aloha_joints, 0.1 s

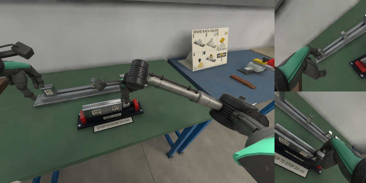R joints 60 43 -55 126 36 -96 62, 478 -104 89, 1 -2 -100, 100 1 1, 14, tips 15 26 124, 15 65 126, 7 45 63, -10 43 56, -22 42 51. L joints 88 62 -68 117 62 -82 53, 527 206 173, 0 0 -100, -100 0 0, 46, tips 15 -16 125, 24 -77 126, 6 -77 126, -10 -40 66, -21 -39 60. Torso joints 228. Base. Camera 146 -29 444, 69 -27 -67, -33 -94 5
[1.538, 1.074, -1.180, 2.044, 1.081, -1.425, 0.928, 0.48, 0.015, -0.016, 0.125, 0.024, -0.077, 0.126, 0.006, -0.077, 0.126, -0.010, -0.040, 0.066, -0.021, -0.039, 0.060, 1.055, 0.743, -0.959, 2.193, 0.621, -1.677, 1.079, 0.14, 0.015, 0.026, 0.124, 0.015, 0.065, 0.126, 0.007, 0.045, 0.063, -0.010, 0.043, 0.056, -0.022, 0.042, 0.051, 0.228, 0.000, 0.000, 0.000]

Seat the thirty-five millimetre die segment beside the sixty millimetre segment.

[1.538, 1.075, -1.179, 2.045, 1.082, -1.425, 0.928, 0.48, 0.015, -0.016, 0.125, 0.024, -0.077, 0.126, 0.006, -0.077, 0.126, -0.010, -0.040, 0.066, -0.021, -0.039, 0.060, 1.037, 0.745, -0.971, 2.192, 0.599, -1.660, 1.085, 0.00, 0.016, 0.046, 0.118, 0.018, 0.045, 0.119, 0.007, 0.045, 0.063, -0.010, 0.044, 0.055, -0.022, 0.042, 0.051, 0.228, 0.000, 0.000, 0.000]
